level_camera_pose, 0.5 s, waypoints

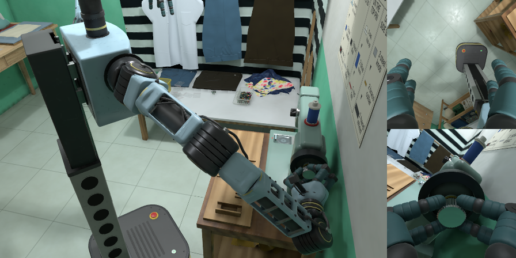R 288 614 621, 26 0 97, 76 -61 -21, 12, tips 19 -14 109, 19 13 109, -19 14 109, -19 -13 108. L -153 344 1308, 0 100 0, 48 0 -88, 112, tips 19 66 131, 19 -66 131, -19 -66 131, -19 66 131. Base. Camera 819, -3 59 80, 100 5 0
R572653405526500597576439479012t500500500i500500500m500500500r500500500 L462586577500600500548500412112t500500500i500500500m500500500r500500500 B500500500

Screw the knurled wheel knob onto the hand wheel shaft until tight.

R572653405526500597589538476000t500504497i500495496m500494496r500505497
